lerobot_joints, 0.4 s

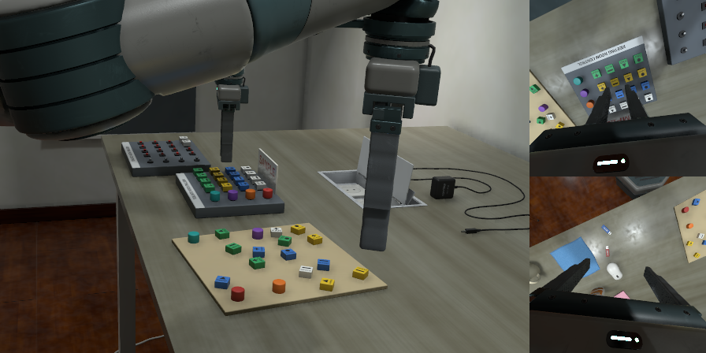R joints 104 44 -88 80 -82 103 -126, 673 -341 283, 0 0 -100, 29 96 0, 128. L joints 109 71 -118 104 93 -80 33, 535 496 101, 0 1 -100, -3 100 1, 34. Torso joints 615. Base. Camera 491 -1001 534, 9 95 -31, 100 -7 5
{"right_j1.pos": 103.9, "right_j2.pos": 44.2, "right_j3.pos": -87.7, "right_j4.pos": 80.4, "right_j5.pos": -82.0, "right_j6.pos": 103.3, "right_j7.pos": -126.0, "right_grip.pos": 100, "left_j1.pos": 109.5, "left_j2.pos": 71.4, "left_j3.pos": -117.8, "left_j4.pos": 104.4, "left_j5.pos": 92.9, "left_j6.pos": -79.5, "left_j7.pos": 32.8, "left_grip.pos": 27, "t1.pos": 615.3, "forward.pos": 0.0, "left.pos": 0.0, "turn_left.pos": 0.0}

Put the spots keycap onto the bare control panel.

{"right_j1.pos": 103.9, "right_j2.pos": 44.2, "right_j3.pos": -87.7, "right_j4.pos": 80.5, "right_j5.pos": -82.0, "right_j6.pos": 103.2, "right_j7.pos": -125.9, "right_grip.pos": 100, "left_j1.pos": 106.1, "left_j2.pos": 56.4, "left_j3.pos": -115.6, "left_j4.pos": 106.3, "left_j5.pos": 95.0, "left_j6.pos": -75.7, "left_j7.pos": 43.9, "left_grip.pos": 27, "t1.pos": 615.6, "forward.pos": 0.0, "left.pos": 0.0, "turn_left.pos": 0.0}
